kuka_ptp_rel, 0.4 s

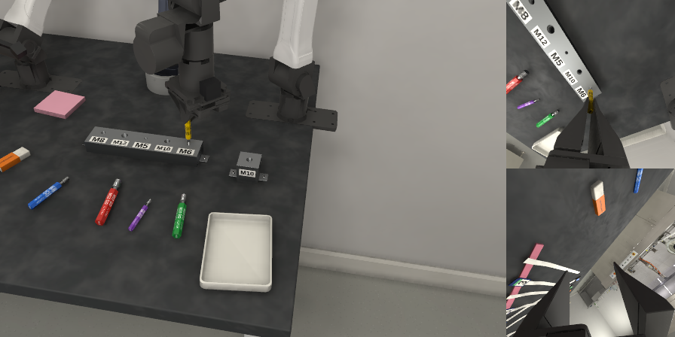R joints -17 -48 149 31 76 31, 292 -302 106, 75 3 -66, 43 74 53, 75. L joints 37 -3 115 68 91 84, 238 114 88, 1 1 -100, -73 68 -1, 8. Camera 916 328 585, -74 -9 -66, -16 99 4

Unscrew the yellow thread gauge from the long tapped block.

L: PTP_REL {A1 0.73, A2 -4.05, A3 3.70, A4 0.87, A5 -0.11, A6 30.93}
L: GRIP(0.0)
